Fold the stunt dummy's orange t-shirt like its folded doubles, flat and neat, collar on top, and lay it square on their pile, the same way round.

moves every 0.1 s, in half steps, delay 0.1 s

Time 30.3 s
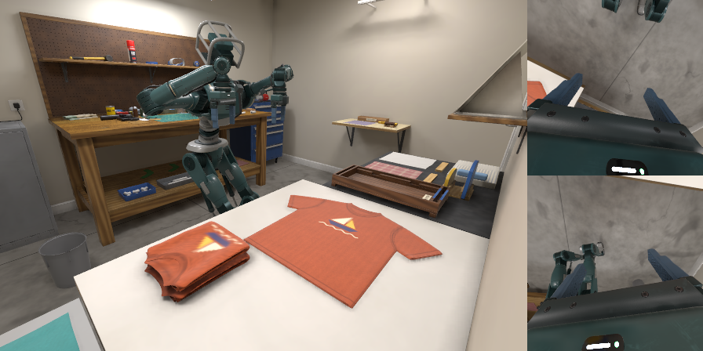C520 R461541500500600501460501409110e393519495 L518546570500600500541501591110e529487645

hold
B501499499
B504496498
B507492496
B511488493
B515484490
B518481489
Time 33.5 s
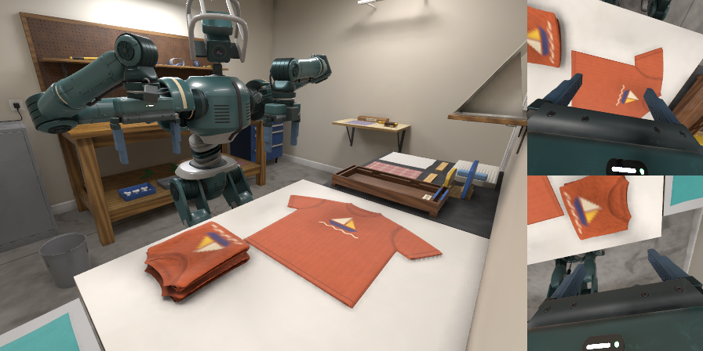C520 R437541387500600501432501427110e371518405 L513546434500600500569500573110e549487501

hold
hold
hold
hold
hold
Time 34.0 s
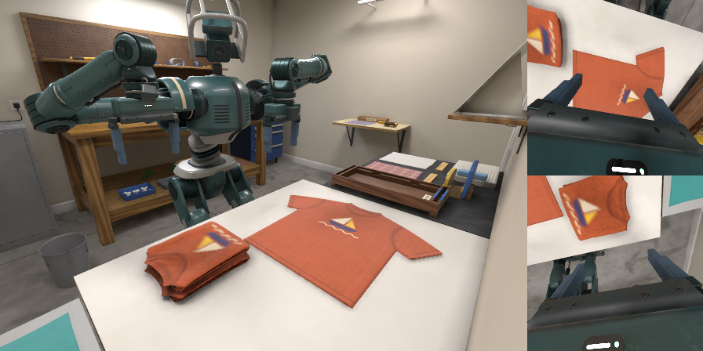C520 R437541386500600500432501427110e371518404 L513546434500600500569501573110e549487500

hold
B501500500
B510499500
B524497499
B536496499
B538496499
B529497500
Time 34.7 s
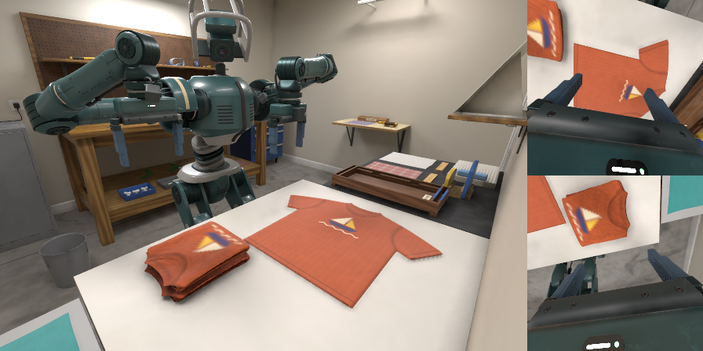C520 R442541380501600500431501427110e376518398 L519546427500600499569501573110e555487493

hold
hold
hold
hold
hold
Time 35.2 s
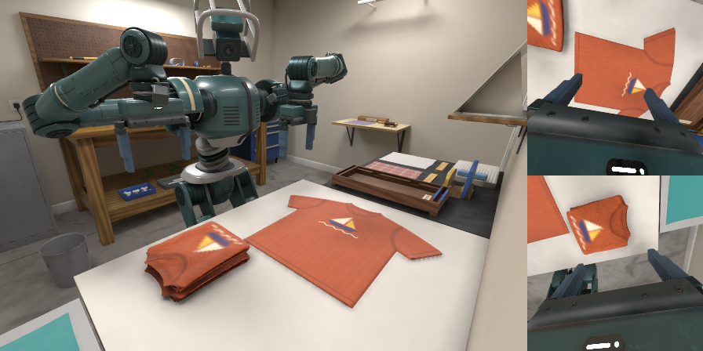C520 R447541374500600500431501427110e381519392 L523546422500600500569501573110e560487488

hold
hold
hold
hold
R507502500500502500500 L506502501500498500500
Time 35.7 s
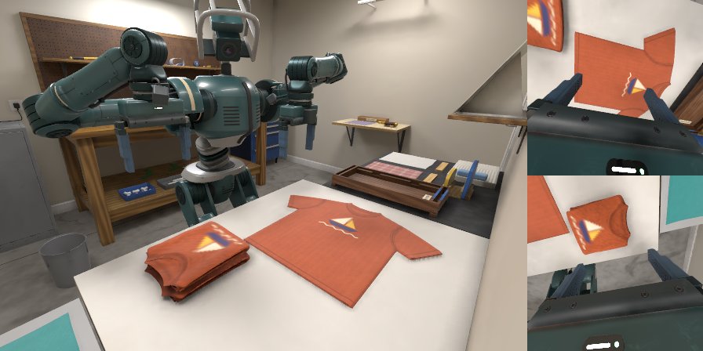C520 R447541374500600500431501427110e381518392 L524546421500600500569501573110e560487488

R517504498500506500496e514504488 L514502504500494500496e505502503
R534506494500512500500e527504479 L527506505500488500500e513502513
R549508492500516500492e542508469 L543510507500484500495
R566514490500522500500e557516462 L558514508500478500500
R581520489500528500494e568514459 L568518510500472500494
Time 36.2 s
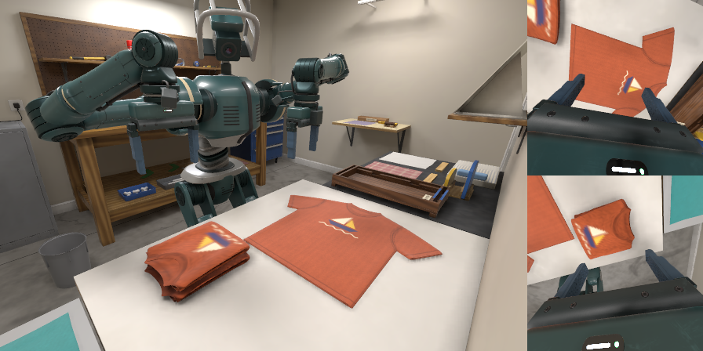C520 R454542373500600501426501433102e387520388 L529547422500600500563500578101e562488490

R589524490500532500500e573508462 L575524511500468500500
R593526488498536499494e578498467 L578526513500466500494
R593530488498536499500e572488473 L578528513500464500500
R590534488499536497494e566482479 L576530512500464500494
R586534488501536498500e564488482 L575532511500466500500
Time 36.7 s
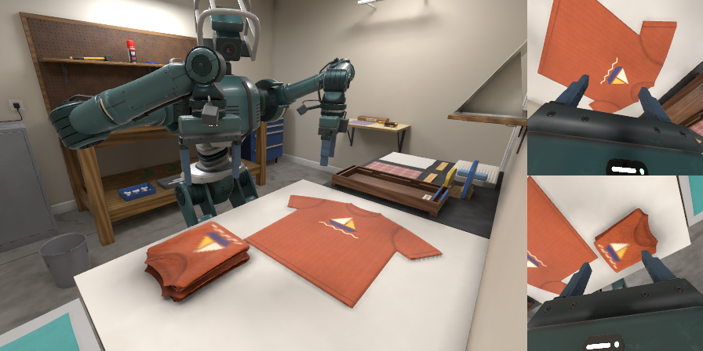C520 R477549371500600500409500458089e408521379 L549554426500600499537501593089e570491498

R582536488500536500494e571502486 L573534510501466498494
R577538487498536499500 L568536510501464498500
R574540488499536497494 L567534509500464500494
R572542489501536498500 L564536510500464500500
R569544489500536500494 L560538508500464500494
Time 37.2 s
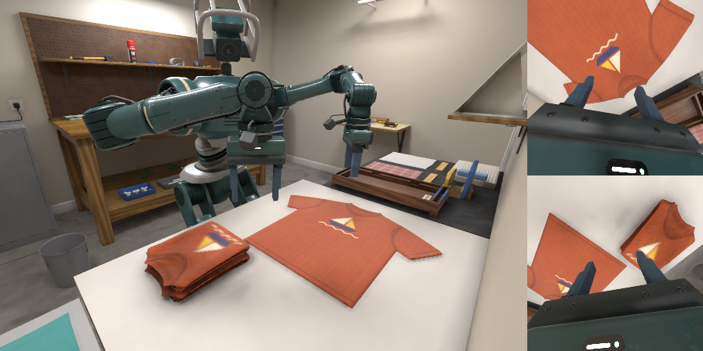C520 R499559368500600500400500491071e426521376 L568563429500600500505500600071e575496504

R564544489498536499500 L559540507500466500500
R560544489498536499494 L557540506501466498495
R555546489500536500500 L553540505501464498500
R553548489500534500500 L551542504498464499497
R550550490499534497500 L548544505498466499500
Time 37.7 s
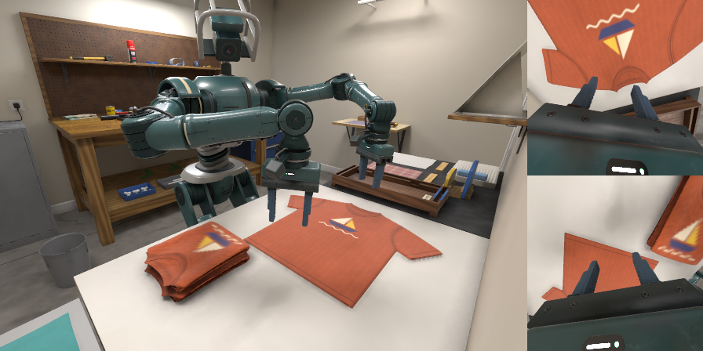C520 R516571366499600500403499525059e443526377 L584574431500600501472499596060e577503504

R547550491499532497495 L546546504500468500497
R542556492500532500500 L542550504500468500500
R540558491500532500500 L540554503500468500500
R535558493498530499500 L536552502501470498500
R529554494498526499496 L531546502501474498497
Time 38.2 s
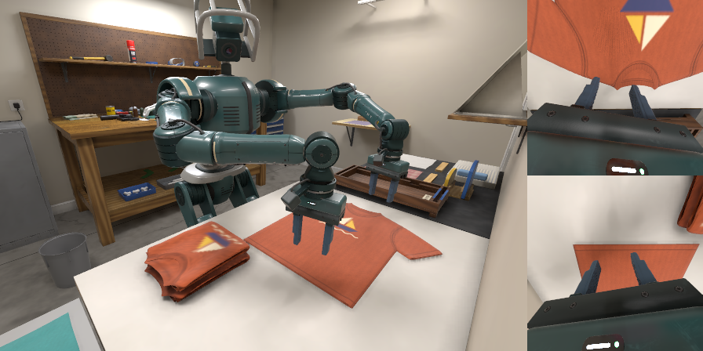C520 R529585363500600501415499553054e456531381 L596587433499600500443500582054e578512503

R522546494498522499500 L525538501498478499500
R516536496500518500500 L519532499498484499500
R511522497500512500500 L512522500500488500500
R505514499500506500500 L506512501
L502506501500498500500
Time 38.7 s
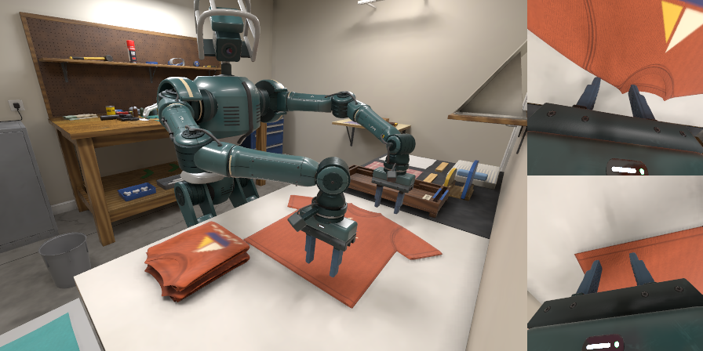C520 R534596362499600500427499569050e463536385 L602597433500600500429500570051e576519500

R500502500
hold
hold
R501504498 L501504498
R502510497 L502508497
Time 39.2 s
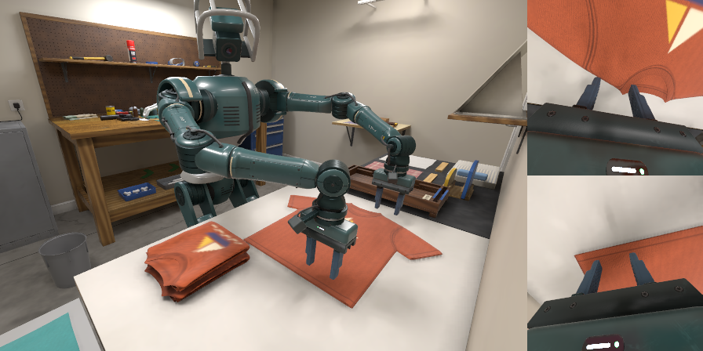C520 R535597362500600500428500569050e463536386 L603597433500600500428500570051e576519500

R505516496 L502514492
R503518495 L502516492
R503518495498502499500 L502520492498498499500
R504518493 L504518493
R505514496501500498500 L504514493
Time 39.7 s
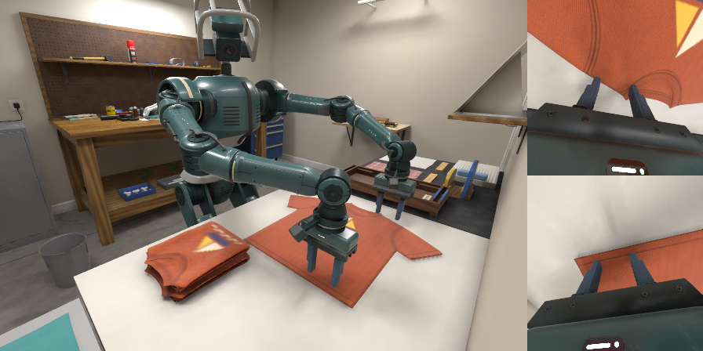C520 R535602361500600499428500570050e465537387 L603602431500600500428500569051e575522497

R502512497 L503512495
hold
hold
L500500500
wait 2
R500504500 L500502500
